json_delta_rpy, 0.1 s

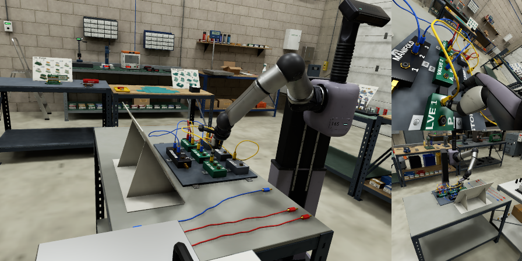R 42 -500 84, -4 -15 -99, -97 26 0, 7, tips 12 25 104, 13 52 105, 6 37 59, -8 33 55. Base. Camera 1104 -745 503, -95 15 -29, 13 99 8

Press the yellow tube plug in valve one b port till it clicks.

{"arm": {"position": {"x": 1.8, "y": 7.1, "z": 9.7}, "rotation": {"roll": 0.2, "pitch": -0.1, "yaw": 0.3}, "grip": 0.15}}
